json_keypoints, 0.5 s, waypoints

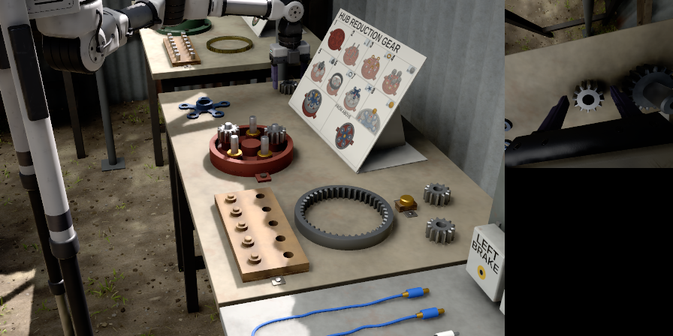R 891 182 29, 1 1 -100, 97 -23 0, 76. Base. Camera -37 -1267 726, 42 76 -50, 87 -49 -1
{"arm": {"points": [890.1, 181.4, 148.9, 844.1, 193.1, 28.7, 937.3, 170.9, 29.1]}, "base": [0.0, 0.0, 0.000]}

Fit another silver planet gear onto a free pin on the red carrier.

{"arm": {"points": [888.5, 182.1, 141.2, 860.6, 189.4, 20.8, 919.9, 176.0, 21.6]}, "base": [-0.3, 0.3, 0.000]}
